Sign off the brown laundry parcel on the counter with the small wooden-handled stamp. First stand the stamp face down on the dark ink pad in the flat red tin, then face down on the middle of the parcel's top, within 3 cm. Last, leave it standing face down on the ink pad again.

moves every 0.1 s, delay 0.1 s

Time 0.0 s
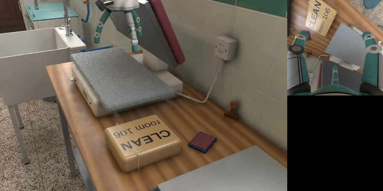C530 R481560438501600501455500589142t500418647i571541647m429541647e465498419

hold
R503500493t500504500i497498500m503498500
R507500482500499498500t500507500i494497500m506497500
R513500471501497497500t500510500i492495500m508495500
R517499463501496496500t500510500i491495500m509495500
R520500460501496496500t500508500i491495500m509495500
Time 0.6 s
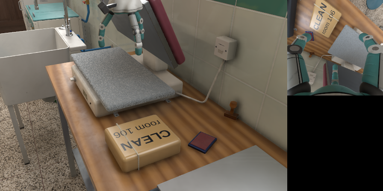C530 R486560427504600502452501588126t500429647i562536647m439536647e466498408

R521499461501496496500t500506500i491495500m509495500
R521499464501496495500t500505500i491495500m509495500
R522499467501496495500t500506500i491495500m509495500
R522499470500496495500t500507500i491495500m509495500
R522499473500496495500t500507500i491494500m509494500
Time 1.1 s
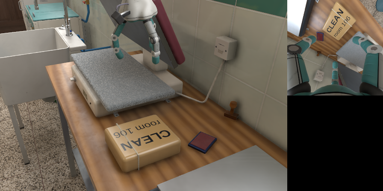C530 R498559409512599504445503584098t500440647i548528647m452528647e471498390

R522499477501496495500t500508500i490494500m510494500
R523498480501497495500t500508500i490494500m510494500
R523498483501497495500t500508500i490494500m510494500
R524498486500496495500t500508500i495497500m505497500
R524498490501496495500t500508500i495497500m505497500
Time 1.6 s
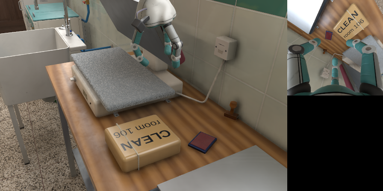C530 R509558399520598507441507580070t500451647i535520647m465520647e476498381

R524498493501496496500t500509500i496498500m504498500
R524498496501496496500
R525497499501496495500t500506499
R525497502501496495500t500502499i497499499m503499499
R525497505500496495500t500505499i493496498m507496498
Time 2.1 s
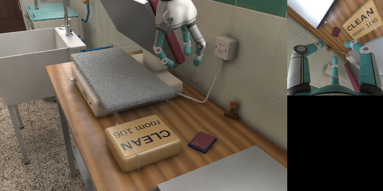C530 R523557397527596510435510576056t500462647i531518647m469518647e484498377

R525497509501496495500t500501501i500500499m500500499
R525497512501496495500t500501500i500499500m500499500
R526497515501496495500t500501500i504502501m496502501
R527497518501496495500t500501500
R527497522501496495500
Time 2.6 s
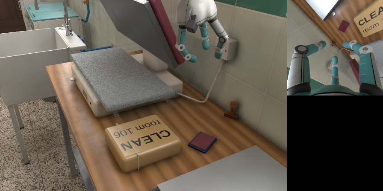C530 R538555404535593514431516570053t500465646i530517647m470517647e495498382

R527496525501496495500
R527495528501496496500
R527495531501496496500
R527496535501496495500
R528496538501496495500
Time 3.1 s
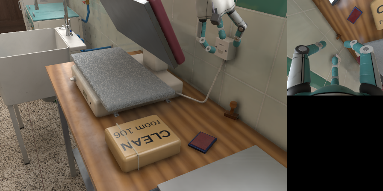C530 R553553420541589518427521565054t500465647i530517647m470517647e506498395

R529496540501496495500
R529495543501496495500
R527495545501496496500
R526495545501497496500
R522496539501497497500
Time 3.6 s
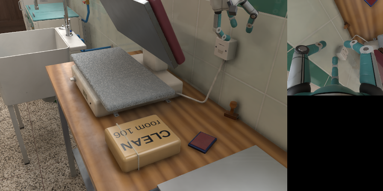C530 R568551443547585522425526560054t500465647i530517647m470517647e519498414

R516496530501498497500
R509497517501499498500
R503498506
hold
hold
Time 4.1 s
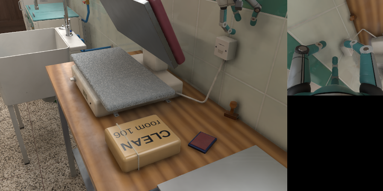C530 R573550452549584524424527559054t500465647i530517647m470517647e523498421

R500500500
hold
R500501500
R500504500e500504500
R500509500e500509500
R500514500e500514500
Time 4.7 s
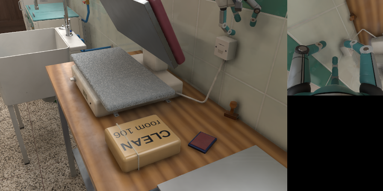C530 R573551452549584524424527559054t500465647i530517647m470517647e523499421

R500519500e500518500
R500522500e501521500
R500526500e503522501
R500530500e505522502
R500529500e504522502
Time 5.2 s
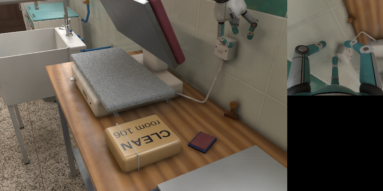C530 R573563452548585524424527559054t500465647i530517647m470517647e523511422

R500527500e501522500
R500527499e501522500
R500527500e501522500
R500527500e501522500
R500526500e500522500
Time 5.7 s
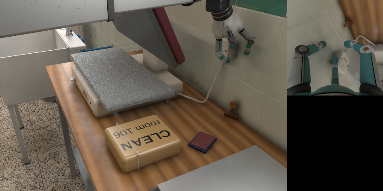C530 R573575452547585524424526559054t500465647i530517647m470517647e524521422

R500526500e501522500
R500527500e501522500
R500527500e501522500
R500526500e501522500
R500527500e501522500
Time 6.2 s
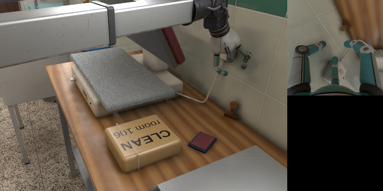C530 R573587452548585524424526559054t500465647i530517647m470517647e523534422

R500527500e501522500
R500528500e501522500
R500526500e500522500
R500527500e501522500
R500526500e500522500
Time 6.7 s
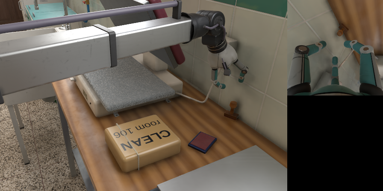C530 R573600452548585524424526559054t500465647i530517647m470517647e523546422

R500527500e501522500
R500527499e501522500
R500525500e500522500
R500522500e498522499
R500517500e497519499
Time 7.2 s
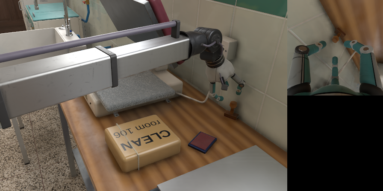C530 R573612452548584524424527559054t500465647i530517647m470517647e523559422

R500511500e499512499
R500504500
hold
hold
hold
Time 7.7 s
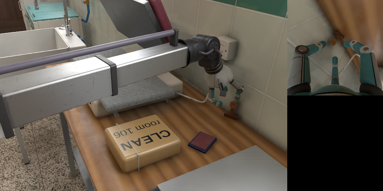C530 R573616452549584524424527559054t500465647i530517647m470517647e523564421

R507500504
R515500508
R518501511500499500500
R516501510
R510500505
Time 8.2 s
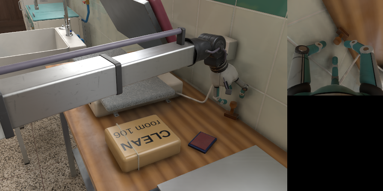C530 R579616456549584525424527558054t500465647i530517647m470517647e529565425

hold
R500499500
hold
R500500500
R500505500e501504501
R500513500e501513501
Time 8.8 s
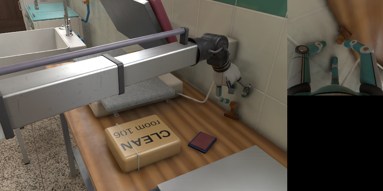C530 R580616456549584525424527558054t500465647i530517647m470517647e530565426

R500521500e501520501
R500524500e501523501
R500522500e501522501
R500516500e501515501
hold
